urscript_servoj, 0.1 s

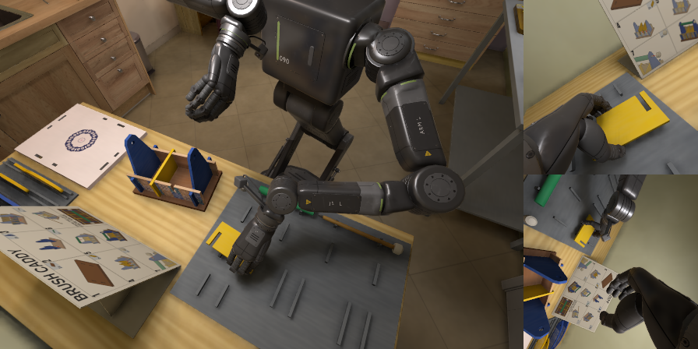R joints 116 19 -89 124 62 -92 14, 414 -24 357, 67 -53 -52, 43 85 -31, 36, tips 15 22 124, 21 72 126, 4 72 125, -12 73 122, -28 75 110. L joints 59 49 -76 105 34 -62 77, 518 193 52, 5 -19 -98, -99 -16 -2, 69, tips 15 -7 125, 21 -90 125, 5 -91 125, -12 -91 122, -27 -89 109. Torso joints 348. Base. Camera 637 382 720, -42 -39 -82, -67 74 -1
servoj([2.0245, 0.3259, -1.5591, 2.1575, 1.0852, -1.6141, 0.2414]) # right
rq_move(161) # right
set_thumb([0.015, 0.022, 0.124]) # right
set_index([0.021, 0.072, 0.126]) # right
set_middle([0.004, 0.072, 0.125]) # right
set_ring([-0.012, 0.073, 0.122]) # right
set_little([-0.028, 0.075, 0.110]) # right
servoj([1.0229, 0.8558, -1.3180, 1.8300, 0.5962, -1.0792, 1.3444]) # left
rq_move(73) # left
set_thumb([0.015, -0.007, 0.125]) # left
set_index([0.021, -0.090, 0.125]) # left
set_middle([0.005, -0.091, 0.125]) # left
set_ring([-0.012, -0.091, 0.122]) # left
set_little([-0.027, -0.089, 0.109]) # left
set_torso([0.348])
set_base([0.000, 0.000, 0.0000])

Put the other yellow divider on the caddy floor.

servoj([2.0413, 0.3102, -1.5747, 2.1727, 1.0851, -1.5876, 0.1220]) # right
rq_move(160) # right
set_thumb([0.015, 0.021, 0.124]) # right
servoj([1.1193, 0.8787, -1.2945, 1.9001, 0.7060, -1.1802, 1.3072]) # left
rq_move(112) # left
set_thumb([0.016, -0.054, 0.113]) # left
set_index([0.020, -0.061, 0.122]) # left
set_middle([0.005, -0.082, 0.124]) # left
set_ring([-0.012, -0.083, 0.122]) # left
set_little([-0.028, -0.088, 0.109]) # left
